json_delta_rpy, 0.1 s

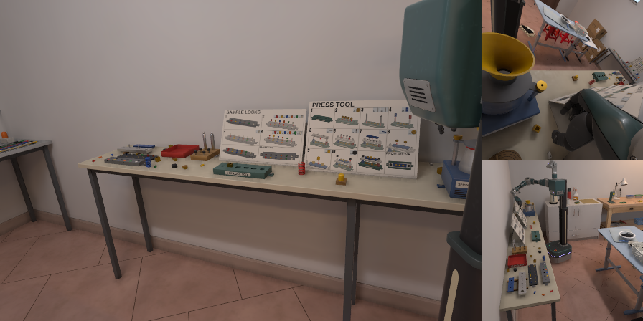R 529 -244 174, 4 -4 -100, -32 94 -5, 22, tips 15 21 124, 15 72 126, 6 44 74, -10 40 66, -21 39 59. Base. Camera -569 393 457, 94 10 -31, 8 -99 -8

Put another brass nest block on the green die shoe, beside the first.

{"arm": {"position": {"x": 0.0, "y": -0.2, "z": -15.6}, "rotation": {"roll": -0.1, "pitch": -0.1, "yaw": -0.2}}}
